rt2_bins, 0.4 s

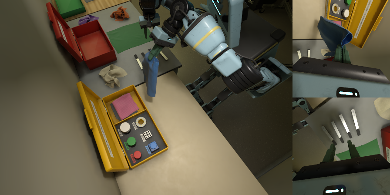R 419 -318 1001, -1 1 -100, 97 -26 -1, 40. L 558 -33 1146, 61 2 -79, 79 2 61, 2. Base. Camera 777 393 1651, -19 -45 -87, -89 46 -5

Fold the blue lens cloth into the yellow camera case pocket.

0 128 128 128 128 128 128 163 128 128 128 128 128 128 255 135 116 128
